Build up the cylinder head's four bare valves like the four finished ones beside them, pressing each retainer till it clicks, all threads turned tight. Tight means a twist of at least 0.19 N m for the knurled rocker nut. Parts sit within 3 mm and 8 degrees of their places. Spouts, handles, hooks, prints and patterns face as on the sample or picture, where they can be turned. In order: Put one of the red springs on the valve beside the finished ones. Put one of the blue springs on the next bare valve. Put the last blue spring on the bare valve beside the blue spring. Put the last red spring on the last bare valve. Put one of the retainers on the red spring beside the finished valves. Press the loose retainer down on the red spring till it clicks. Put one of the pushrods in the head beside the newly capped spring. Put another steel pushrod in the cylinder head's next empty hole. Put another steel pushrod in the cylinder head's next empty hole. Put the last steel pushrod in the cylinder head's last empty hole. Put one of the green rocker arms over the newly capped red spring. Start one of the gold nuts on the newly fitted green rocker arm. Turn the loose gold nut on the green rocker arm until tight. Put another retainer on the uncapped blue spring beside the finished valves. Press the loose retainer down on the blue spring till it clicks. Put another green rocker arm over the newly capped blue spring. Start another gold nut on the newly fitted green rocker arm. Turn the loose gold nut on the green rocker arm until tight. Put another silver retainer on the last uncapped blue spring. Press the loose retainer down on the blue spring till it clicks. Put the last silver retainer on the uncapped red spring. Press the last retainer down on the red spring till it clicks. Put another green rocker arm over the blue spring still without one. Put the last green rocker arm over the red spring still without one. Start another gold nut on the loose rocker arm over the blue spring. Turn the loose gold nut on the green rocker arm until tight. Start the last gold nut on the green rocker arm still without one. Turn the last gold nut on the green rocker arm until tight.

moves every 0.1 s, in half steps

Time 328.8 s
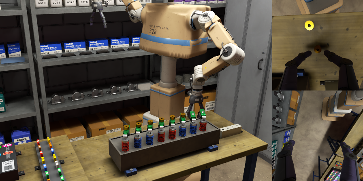C521 R438565711500600500571501430126t500426646i500574647e462492762 L588688622500600500590500543035t500526646i500475647e621584588

hold
L501512503
L501526503
L499530502
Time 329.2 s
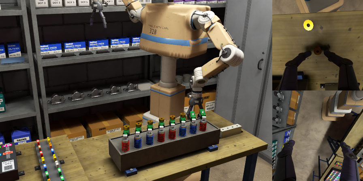C521 R438565711500600500571501430126t500426646i500574647e462492762 L588692622500600500590500543035t500526646i500475647e620586589

L499524502
L501514503
hold
L501498503
hold
Lt500496501i500506500
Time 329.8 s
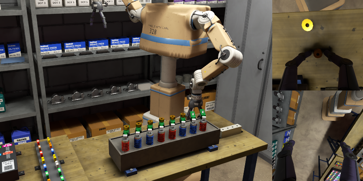C521 R438565711500600500571501430126t500426646i500574647e462492762 L588694622500600500590500543035t500526646i500475647e619588590

hold
Lt500495500i500506500
Lt500494500i500506500
Lt500494500i500506500
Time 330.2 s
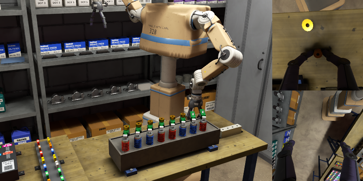C521 R438565711500600500571501430126t500426646i500574647e462492762 L588694622500600500590500543023t500521646i500481647e619588590

Lt500499499i500502499
Lt500492496i500514494
Lt500483493i500525488
L500494500t500478490i500531484
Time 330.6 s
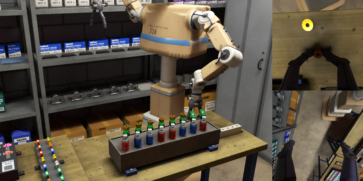C521 R438565711500600500571501430126t500426646i500574647e462492762 L588694622500600500590500543019t500519646i500483646e619588590

L499478494500496500500
L497458483498492499500
L492438465498484499500
L488424450500476500500e509444477
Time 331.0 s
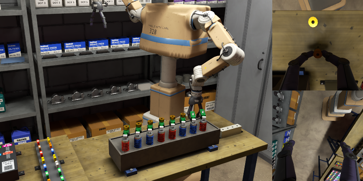C521 R438565711499600500571501430126t500426646i500574647e462492762 L586686618500600500587501549018t500518645i500483646e621583588

L488422440501472498500
L483420433501470498500
L483426433500470500500
L484428431498470499500
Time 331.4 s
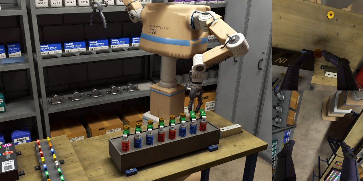C521 R438566711500600501571501430126t500426646i500574647e462492762 L583670604499600500575500567018t500518645i500483646e624571584

L483430430498468499500
L481430429500466500500
L479432425500466500500
L480436423498466499500
